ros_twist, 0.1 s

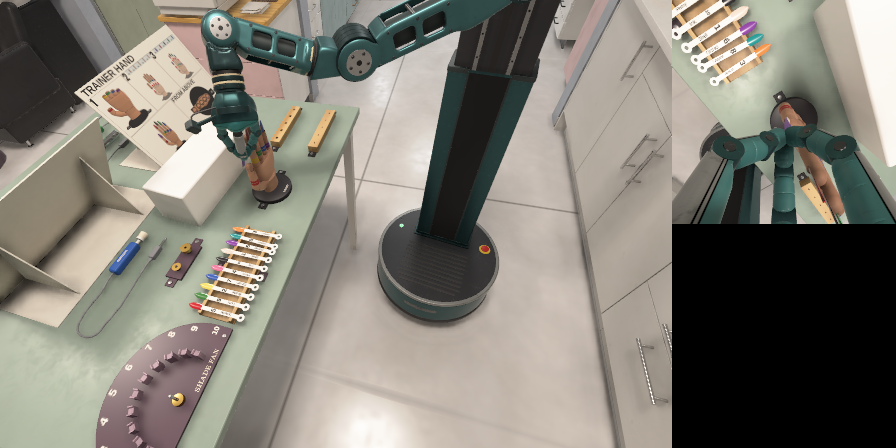R 469 -465 1065, 1 -14 -99, -79 -61 8, 0, tips 0 -5 152, 7 4 152, -6 3 152. Base. Camera 917 9 1556, -54 -30 -79, -41 91 -7

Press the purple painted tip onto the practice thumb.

twist: {linear: {x: -0.036, y: -0.001, z: 0.041}, angular: {x: 0.17, y: 0.01, z: 0.04}}
gripper: {position: 0.008}
thumb: {thumb_x: 0.000, thumb_y: 0.000, thumb_z: 0.000}
index: {index_x: 0.000, index_y: 0.000, index_z: 0.000}
middle: {middle_x: 0.000, middle_y: 0.000, middle_z: 0.000}
cmd_vel: {linear: {x: 0.000, y: 0.000}, angular: {z: 0.00}}
